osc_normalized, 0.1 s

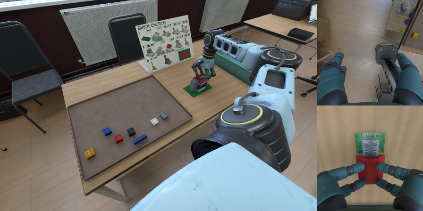R 371 -656 85, 1 0 -100, 98 -19 1, 20, tips 19 -17 108, 19 19 108, -19 19 108, -19 -17 107. L 395 341 314, 0 0 -100, 0 -100 0, 112, tips 19 66 131, 19 -66 131, -19 -66 131, -19 66 131. Head -44 50. Camera 105 -50 557, 46 -45 -76, -70 -72 0

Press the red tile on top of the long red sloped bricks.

[0.001, -0.002, 0.023, 0.000, 0.000, 0.000, 0.91, 0.000, -0.016, 0.002, 0.000, 0.025, 0.012, 0.000, 0.025, 0.012, 0.000, -0.023, 0.013, 0.001, -0.003, 0.000, 0.000, 0.000, 0.000, -1.00, 0.000, 0.000, 0.000, 0.000, 0.000, 0.000, 0.000, 0.000, 0.000, 0.000, 0.000, 0.000, 0.000, 0.000]
